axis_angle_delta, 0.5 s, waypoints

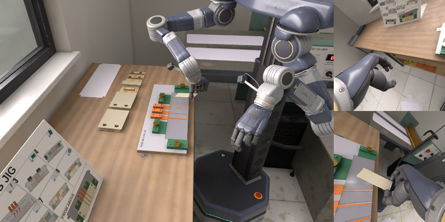R 272 -75 913, 0 -1 -100, -83 -56 1, 19, tips 17 22 108, 17 68 109, 6 45 63, -10 42 56, -22 42 51. L 342 340 996, -1 0 -100, -94 -34 0, 34, tips 15 -22 125, 24 -71 126, 6 -71 126, -10 -41 66, -21 -39 60. Base. Camera 825 786 1578, -34 -72 -60, -91 42 1

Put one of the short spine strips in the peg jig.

right position: -4.3 5.3 -2.8; rotation: 0.01 0.01 1.00 25.1; gripper: 0.4; thumb: -0.1 0.9 -0.4; index: 0.2 -1.0 -0.5; middle: 0.0 0.0 0.0; ring: 0.0 0.0 0.0; little: 0.1 -0.1 0.1
left position: 0.0 0.0 0.0; gripper: 3.4; thumb: 0.1 0.0 0.0; index: 0.0 0.0 0.0; middle: 0.0 0.0 0.0; ring: 0.0 0.0 0.0; little: 0.0 0.0 0.0
base: 0.0 0.0 0.0
